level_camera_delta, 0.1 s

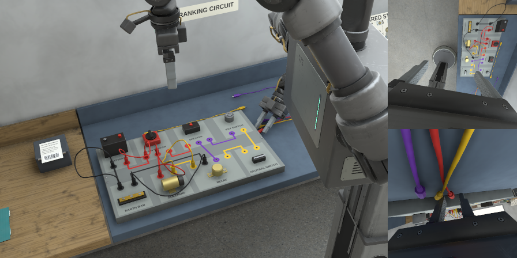R 211 1114 1367, -57 63 -53, 68 0 -73, 31. L -86 546 903, 0 100 0, -12 0 99, 110. Base. Camera 1135, -3 63 78, 100 5 0

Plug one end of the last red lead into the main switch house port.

R507493507501500498501 L500500500 B500500500
